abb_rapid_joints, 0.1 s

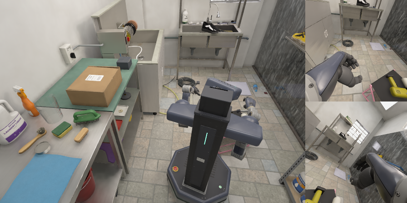R joints 26 16 -12 119 32 -56 -19, 552 -219 619, 70 14 -70, 68 14 72, 32, tips 15 23 124, 21 70 126, 4 70 125, -12 71 121, -27 73 109. L joints 6 37 4 113 16 -98 44, 547 183 621, 33 -59 -74, -87 -49 0, 31, tips 15 -24 124, 21 -70 125, 4 -69 125, -12 -69 122, -28 -72 109. Torso joints 129. Base. Camera -794 -20 1616, 68 36 -64, 43 -90 -5
T_ROB_R: MoveAbsJ [26.3,16.2,-12.3,119.5,31.9,-56.0,-19.0], vmax, fine, tool0;
T_ROB_R: g_MoveTo 32.2;
T_ROB_R: Set_thumb [14.7,23.0,123.9];
T_ROB_R: Set_index [21.3,70.1,125.6];
T_ROB_R: Set_middle [4.3,70.3,125.4];
T_ROB_R: Set_ring [-12.2,70.6,121.5];
T_ROB_R: Set_little [-27.4,72.6,109.3];
T_ROB_L: MoveAbsJ [5.8,36.6,4.3,113.1,15.9,-98.1,43.6], vmax, fine, tool0;
T_ROB_L: g_MoveTo 30.5;
T_ROB_L: Set_thumb [15.3,-23.9,124.0];
T_ROB_L: Set_index [21.5,-69.7,124.9];
T_ROB_L: Set_middle [4.1,-69.2,125.4];
T_ROB_L: Set_ring [-12.3,-69.5,122.0];
T_ROB_L: Set_little [-27.7,-71.8,109.3];
Set_torso [129.0];
Set_base [0.0,0.0,0.0];

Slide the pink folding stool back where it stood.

T_ROB_R: MoveAbsJ [26.3,16.2,-12.3,119.4,31.9,-55.9,-19.1], vmax, fine, tool0;
T_ROB_R: g_MoveTo 32.4;
T_ROB_R: Set_thumb [14.6,23.1,123.9];
T_ROB_R: Set_index [21.2,69.5,125.5];
T_ROB_R: Set_middle [4.4,69.7,125.3];
T_ROB_R: Set_ring [-12.2,70.2,121.3];
T_ROB_R: Set_little [-27.2,71.8,109.3];
T_ROB_L: MoveAbsJ [5.6,35.0,4.2,113.6,16.1,-96.4,42.9], vmax, fine, tool0;
T_ROB_L: g_MoveTo 32.6;
T_ROB_L: Set_thumb [15.4,-20.5,124.0];
T_ROB_L: Set_index [21.4,-73.1,124.9];
T_ROB_L: Set_middle [4.1,-72.8,125.4];
T_ROB_L: Set_ring [-12.3,-73.0,122.0];
T_ROB_L: Set_little [-27.7,-75.3,109.3];
